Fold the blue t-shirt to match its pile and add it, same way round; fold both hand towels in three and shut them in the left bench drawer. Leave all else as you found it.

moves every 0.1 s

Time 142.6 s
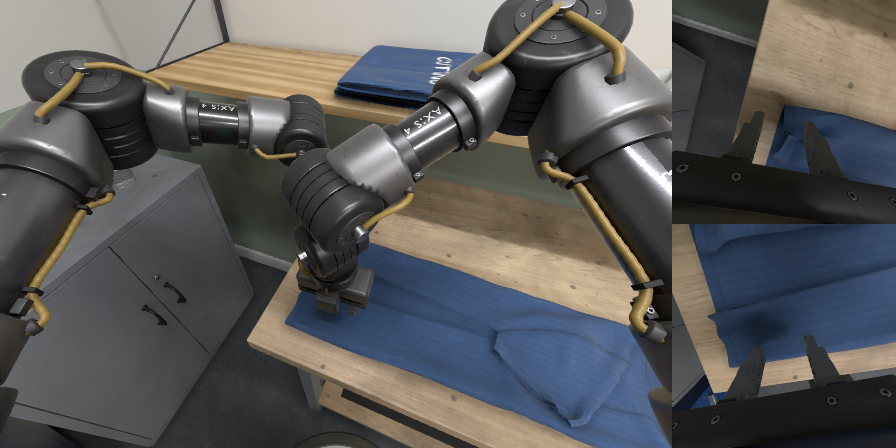C546 R498619311504599509595499469046e547520323 L497619364512595530595498469046e432534327 E500546

R454505499499505502500e462507493 L522505495495505504500
R462504500499504501500 L517505495496504503500
R472503501499503501500 L512503496498503502500
R485501501 L506501498
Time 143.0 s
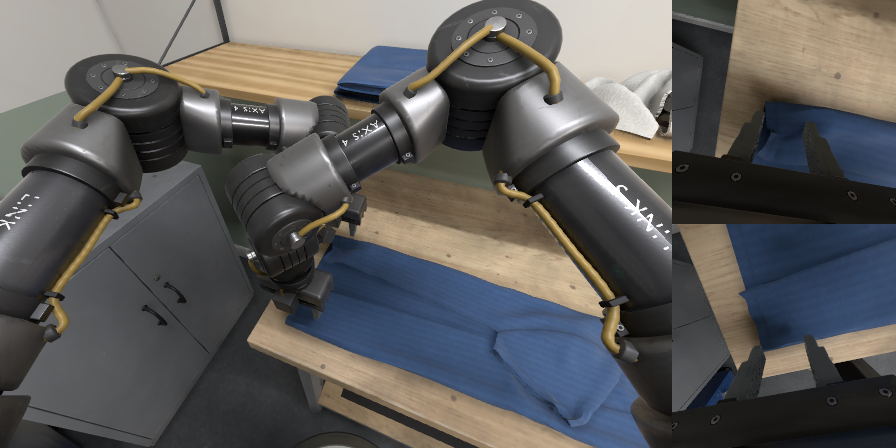C546 R484621311504600508593499464046e534523320 L503621363510596524593500464046e442535327 E500546

hold
L501500500
R501500500
E498501
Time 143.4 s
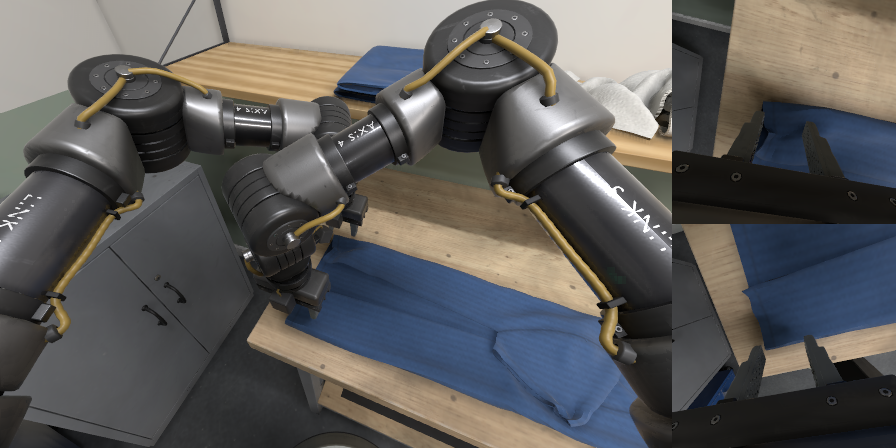C546 R483621311503600508593500464046e533523320 L503621363510596525593500464046e442535327 E500546

E483508
E458521
E436532
E433533
